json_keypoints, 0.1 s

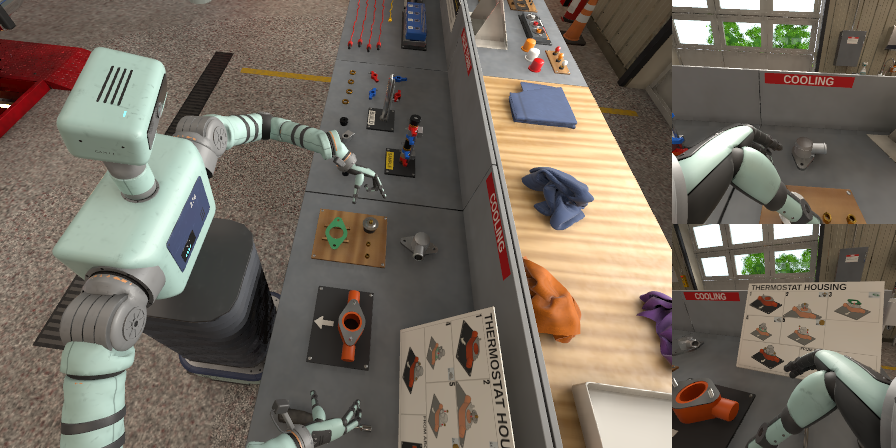R 470 -293 956, 7 70 -71, 100 -10 0, 81, tips 13 -10 103, 18 89 104, 3 90 105. L 509 264 976, 26 -68 -69, -92 -38 2, 60, tips 13 11 103, 13 -88 104, 5 -36 62. Base. Camera 449 -365 1758, -4 55 -83, 99 12 4
{"right": {"points": [461.5, -377.3, 1040.4, 419.7, -288.0, 955.6, 519.8, -297.6, 955.8], "thumb": [12.6, -10.4, 103.3], "index": [17.8, 89.0, 104.3], "middle": [3.4, 89.6, 105.3]}, "left": {"points": [476.9, 345.4, 1058.0, 471.6, 248.8, 976.5, 545.5, 279.2, 974.9], "thumb": [12.7, 10.5, 103.2], "index": [13.1, -87.7, 104.3], "middle": [5.1, -36.3, 62.4]}, "base": [0.0, 0.0, 0.000]}

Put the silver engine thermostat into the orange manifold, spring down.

{"right": {"points": [461.5, -377.4, 1040.4, 419.7, -288.1, 955.5, 519.9, -297.7, 955.7], "thumb": [12.6, -10.3, 103.3]}, "left": {"points": [456.3, 362.6, 1046.0, 458.9, 263.8, 967.0, 531.0, 298.8, 966.3], "thumb": [12.7, 10.2, 103.3], "index": [13.7, -89.0, 104.3], "middle": [5.0, -36.3, 62.3]}, "base": [0.0, 0.1, 0.000]}
